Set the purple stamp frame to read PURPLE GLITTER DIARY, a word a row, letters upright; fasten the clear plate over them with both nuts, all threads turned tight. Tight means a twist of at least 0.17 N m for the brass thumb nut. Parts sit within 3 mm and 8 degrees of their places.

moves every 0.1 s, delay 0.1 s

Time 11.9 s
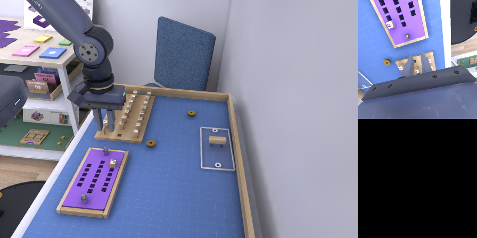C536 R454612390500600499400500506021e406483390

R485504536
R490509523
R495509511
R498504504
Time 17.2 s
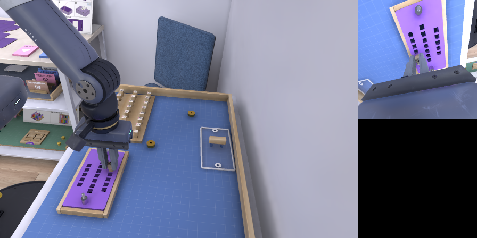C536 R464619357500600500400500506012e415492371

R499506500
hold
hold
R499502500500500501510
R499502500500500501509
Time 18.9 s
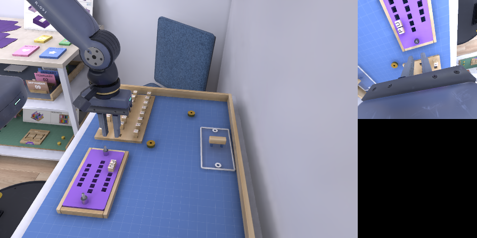C536 R459612385500600499400500506021e409484389

R491500548
R491500549
R490500549
R490500548
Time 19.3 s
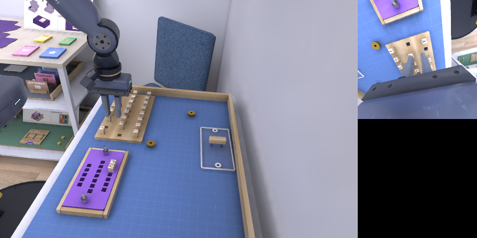C536 R456612407500600499400500506021e407484400

R491500547
R491502545
R493505537
R495507524
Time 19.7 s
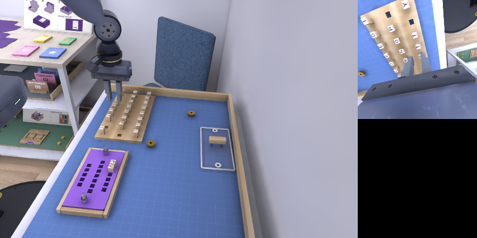C536 R452613427500600499400500506021e406486411

R497507512
hold
hold
R500499499
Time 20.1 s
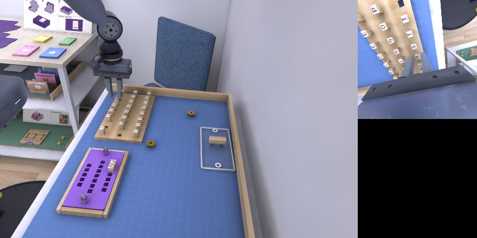C536 R451615433500600500400500506021e407487413

hold
hold
R499499499
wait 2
R500505500
R500511500
R500513499
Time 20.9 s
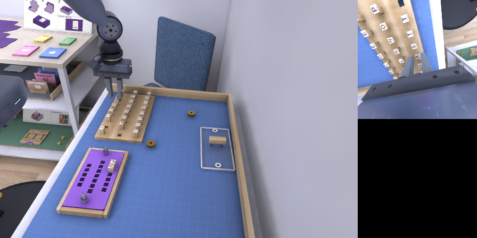C536 R451617433500600500400500506021e408488414

R499510499
R499506499
hold
hold
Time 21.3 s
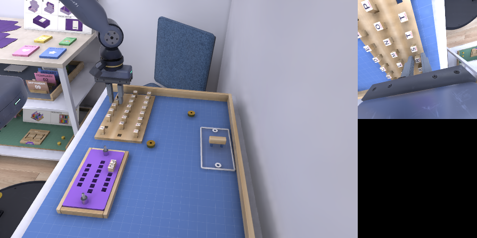C536 R451621433500600500400500506021e410490415

R500499499499500500479
hold
R499499500
hold
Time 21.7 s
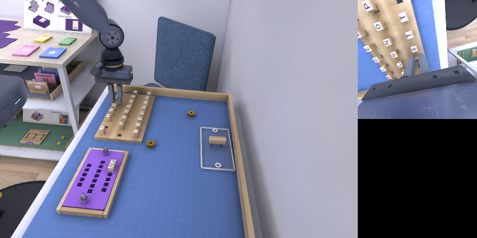C536 R451621433500600499400500506012e410490415

R499497499
R499490499
R500480497
R501471488
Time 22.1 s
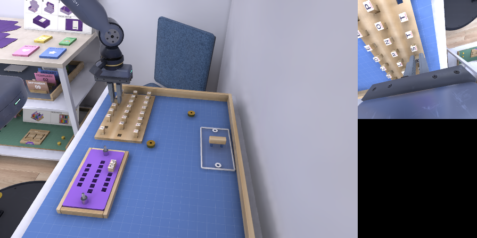C536 R451618433500600499400500506012e407488414

R503467475
R506475461
R507488450
R508497446
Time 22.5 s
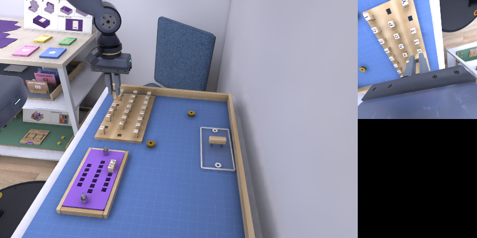C536 R453606420500600499400500506012e403481403

R509499445
R508499445500500500500
R508499445
R509499445
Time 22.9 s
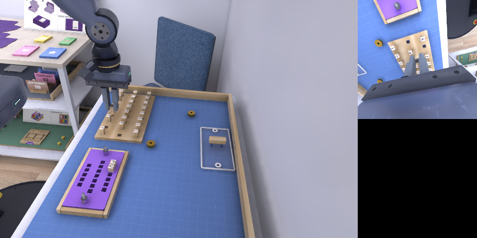C536 R457606396500600500400500506012e404481391

R509499445
R508500446
R508500446
R508503447
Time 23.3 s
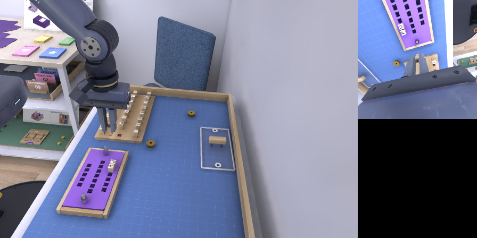C536 R460606372499600500400500506012e406483379

R507506451
R505511465500500499500
R503513481
R501509493
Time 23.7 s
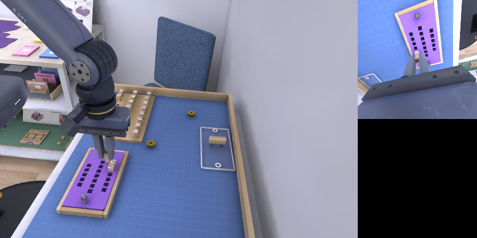C536 R463610354500600500400500506012e410488371

hold
hold
hold
hold
hold
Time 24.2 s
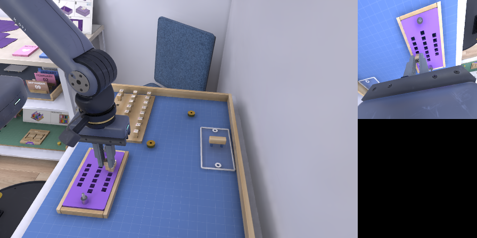C536 R463611353500600500400500506012e410488370

hold
R499500501
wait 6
R500505499
R500511498
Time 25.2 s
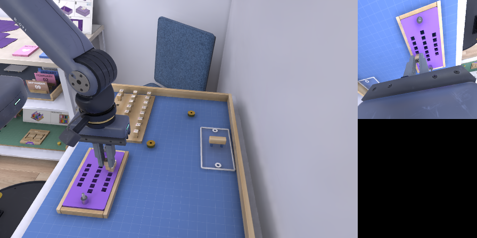C536 R463612353500600500400500506012e411489370

R500512498
R499510500
R499509500
R499510500
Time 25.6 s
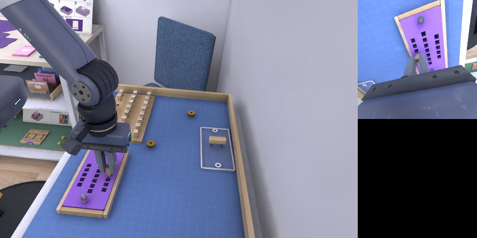C536 R463617353500600500400500506012e414492369

R499509500
R500507500
hold
hold
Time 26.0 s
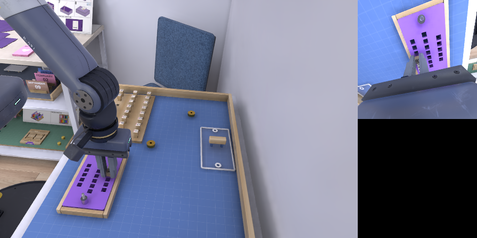C536 R464620353500600500400500506012e415494369

R499499500
hold
R499499500500500500510
R499500500500500500509
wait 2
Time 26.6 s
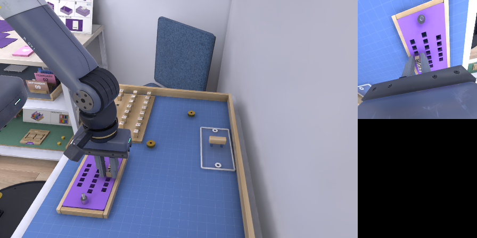C536 R464620353500600499400500506021e415494369

R499498500
R499490501
R499482505
R498479521
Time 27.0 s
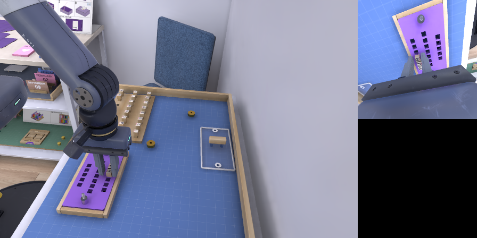C536 R463617354500600499400500506021e413491370

R498481537
R498488548
R497495551
R497499553
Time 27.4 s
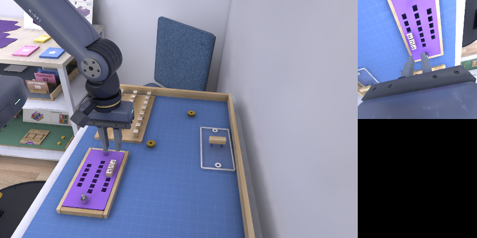C536 R463611373500600499400500506021e410487381

R497500553
R497502551
R497503547500501500500
R498507534
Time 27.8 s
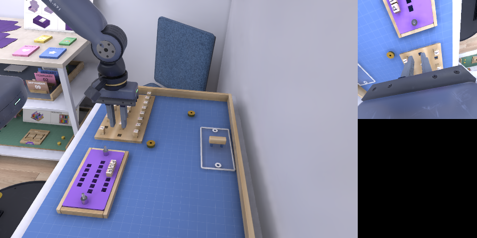C536 R462612395500600499400500507021e411486393

R499509521
R499506509
hold
hold
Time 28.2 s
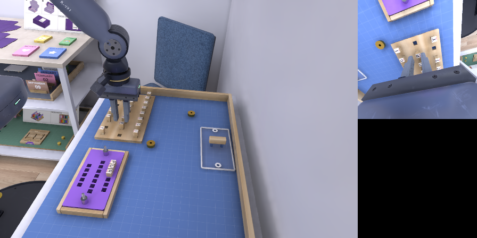C536 R462615401500600499400500507021e412488396

hold
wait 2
R500499498
hold
hold
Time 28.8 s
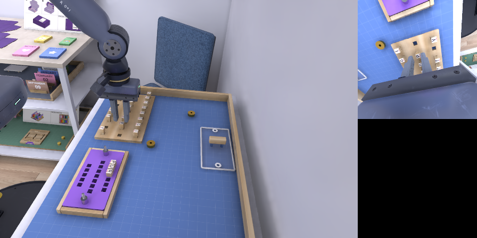C536 R462615401500600499400500507021e412488396

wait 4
R498506499
R497512499
R498512499
R499510499
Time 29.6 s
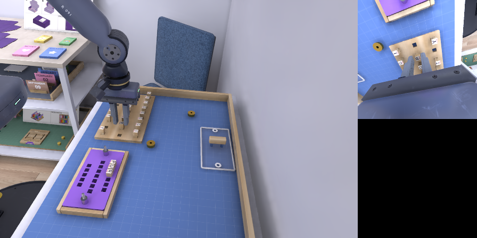C536 R462619401500600499400500507021e415490396

hold
R500501500500499500500
hold
R499499499500500500479
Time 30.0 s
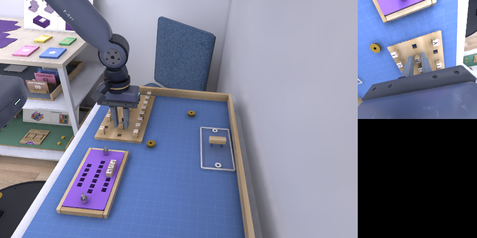C536 R462620401500600499400500506021e416491396

R499499499
hold
hold
hold
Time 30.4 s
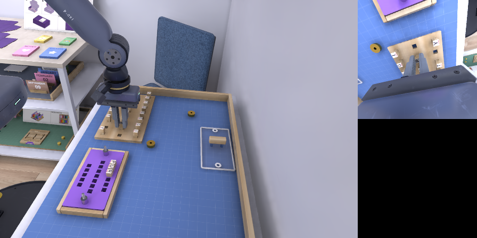C536 R462620401500600499400500506012e416491396

hold
R499495500
R499487500
R500477495
R500468486
R500469473
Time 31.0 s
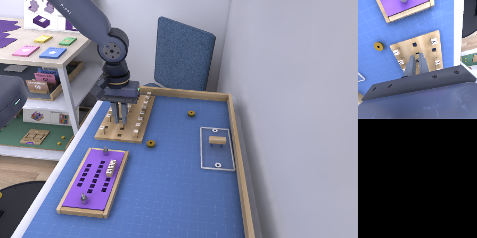C536 R462613399500600499400500506012e410486394

R500481459
R501492450
R502497448
R502499447500500500500
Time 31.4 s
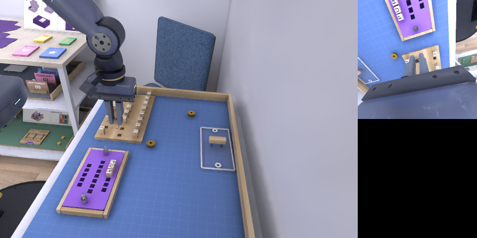C536 R462606381500600500400500506012e407483384

R501500448
R501502449
R501505451
R501509461
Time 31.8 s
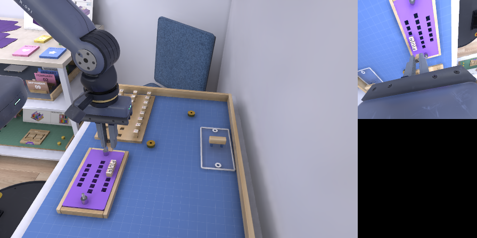C536 R463607358500600500400500506012e408486372

R500513476
R500511489
hold
hold
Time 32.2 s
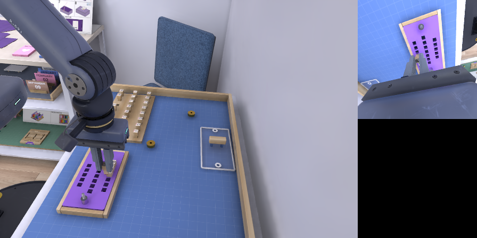C536 R463611349500600499400500506012e410489368

hold
R499500500
hold
R499500501
R499500501
hold
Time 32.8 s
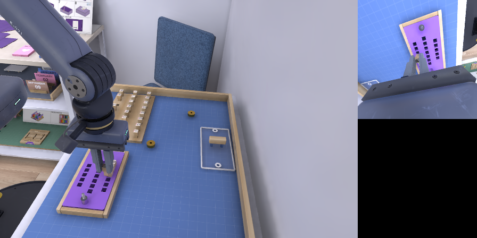C536 R463612349500600499400500506012e411489368

hold
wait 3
R500505499
R500511499
R500512499
